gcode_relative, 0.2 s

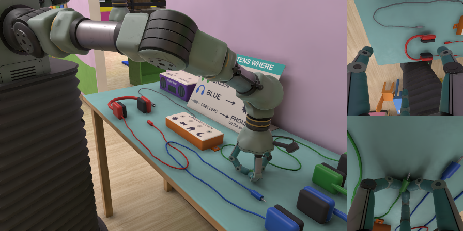R 268 -711 740, 0 0 -100, -89 46 0, 10, tips 0 -16 132, 9 7 131, -10 7 131. L 489 -63 996, 0 0 -100, 0 -100 0, 142, tips 0 82 147, 71 -41 147, -71 -41 147. Camera -374 -880 1196, 77 50 -40, 55 -84 0

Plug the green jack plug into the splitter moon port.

T1 G91 G1 X2.9 Y4.2 Z20.2 A1.3 B-1.2 C-1.4 S0.0
T1 M100 (thumb) 0.0 -1.8 0.9
T1 M100 (index) 4.1 0.4 2.8
T1 M100 (middle) -3.4 1.1 2.1
